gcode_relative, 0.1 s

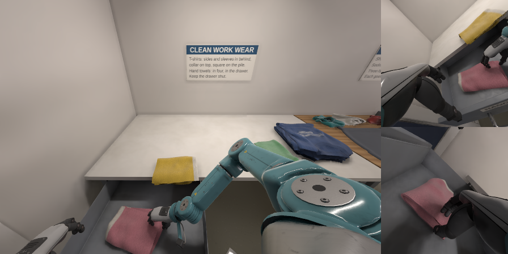R 435 -155 701, 18 10 -98, 85 48 20, 36, tips 15 22 124, 21 72 125, 4 72 125. L 455 74 902, 7 -4 -100, -85 52 -9, 88, tips 15 5 125, 21 -98 125, 4 -98 126. Base. Head -45 30. Camera 145 -64 1355, 61 -61 -50, -71 -71 0

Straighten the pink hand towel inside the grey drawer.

T1 G91 G1 X-0.4 Y0.6 Z-3.1 A0.0 B0.0 C0.0 S36.7
T2 G91 G1 X0.0 Y0.0 Z0.0 A0.0 B0.0 C0.0 S88.1
